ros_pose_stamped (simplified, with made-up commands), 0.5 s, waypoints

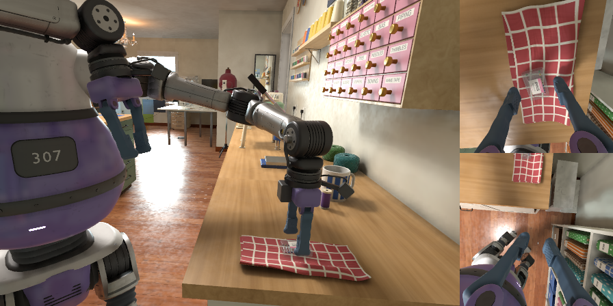R 386 111 1084, 24 16 -96, 57 -82 0, 26. L 573 365 897, -1 1 -100, 80 -60 -1, 61. Camera 839 -62 1196, -73 64 -25, 66 75 3
right_pose: {position: {x: 0.3864, y: 0.1108, z: 1.0845}, orientation: {x: -0.945, y: -0.295, z: -0.139, w: 0.043}}
right_gripper: {position: 0.0263}
left_pose: {position: {x: 0.5734, y: 0.3655, z: 0.8974}, orientation: {x: -0.895, y: -0.446, z: 0.001, w: 0.005}}
left_gripper: {position: 0.0608}

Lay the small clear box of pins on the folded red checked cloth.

right_pose: {position: {x: 0.3863, y: 0.1107, z: 1.0846}, orientation: {x: -0.945, y: -0.295, z: -0.139, w: 0.043}}
left_pose: {position: {x: 0.5431, y: 0.3823, z: 0.9793}, orientation: {x: -0.895, y: -0.446, z: -0.001, w: 0.004}}
left_gripper: {position: 0.0687}
